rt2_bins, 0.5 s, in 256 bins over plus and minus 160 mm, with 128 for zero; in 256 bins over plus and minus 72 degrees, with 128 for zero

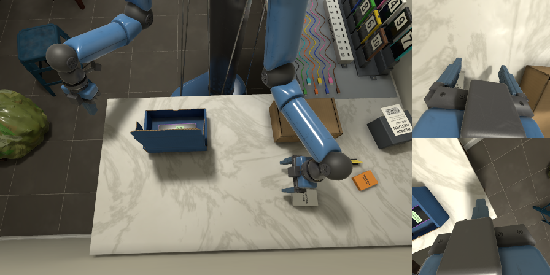R 531 -206 126, 25 7 -97, 25 -97 0, 0. L 381 503 56, 12 -24 -96, -88 -47 1, 88. Base. Camera 617 321 857, -26 -16 -95, -50 87 -1

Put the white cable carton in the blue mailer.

0 128 128 128 128 128 128 255 144 198 133 126 127 127 17 128 128 128
